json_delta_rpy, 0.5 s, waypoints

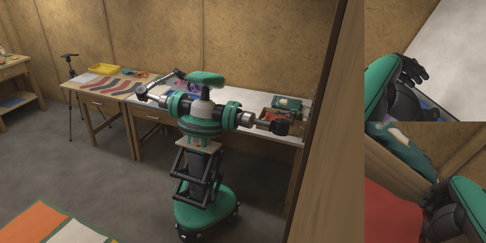R 565 -542 31, 44 -8 -89, 89 -5 44, 20, tips 15 30 124, 21 65 125, 4 65 124, -12 63 122, -28 65 109. L 454 259 201, 14 -9 -99, -81 57 -17, 51, tips 15 -14 125, 21 -80 125, 4 -80 125, -12 -81 121, -28 -83 109. Base. Camera -1386 -656 1164, 74 42 -53, 46 -88 -5

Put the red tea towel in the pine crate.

{"right": {"position": {"x": -0.4, "y": -5.3, "z": 3.2}, "rotation": {"roll": 0.0, "pitch": 0.1, "yaw": 0.0}, "grip": 0.23, "thumb": {"thumb_x": -0.2, "thumb_y": -1.2, "thumb_z": 0.2}, "index": {"index_x": 0.1, "index_y": -1.3, "index_z": 0.4}, "middle": {"middle_x": 0.0, "middle_y": 1.2, "middle_z": 1.7}, "ring": {"ring_x": 0.0, "ring_y": 0.9, "ring_z": 0.1}, "little": {"little_x": 0.5, "little_y": 1.4, "little_z": 0.3}}, "left": {"position": {"x": 0.3, "y": 0.0, "z": -0.2}, "thumb": {"thumb_x": 0.1, "thumb_y": 0.2, "thumb_z": 0.0}, "index": {"index_x": 0.0, "index_y": -0.2, "index_z": 0.0}, "middle": {"middle_x": 0.0, "middle_y": -0.1, "middle_z": 0.0}, "ring": {"ring_x": 0.0, "ring_y": -0.2, "ring_z": 0.0}, "little": {"little_x": 0.0, "little_y": -0.2, "little_z": 0.0}}}
